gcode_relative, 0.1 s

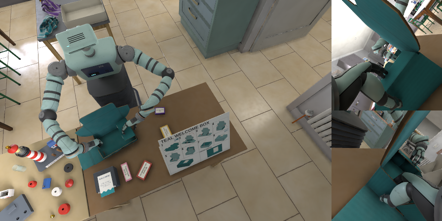R 596 -122 800, -11 0 -99, -24 97 3, 0, tips 12 33 104, 17 42 104, 3 41 105. L 585 100 858, 26 -38 -89, -22 87 -44, 66, tips 13 0 104, 18 -80 105, 3 -78 105. Base. Camera 1029 251 1878, -44 10 -89, 29 96 -4

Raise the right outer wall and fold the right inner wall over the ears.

T1 G91 G1 X1.1 Y0.7 Z-3.4 A0.0 B-0.1 C0.3 S0.0
T2 G91 G1 X0.3 Y0.4 Z0.5 A-0.9 B-0.3 C0.0 S65.6
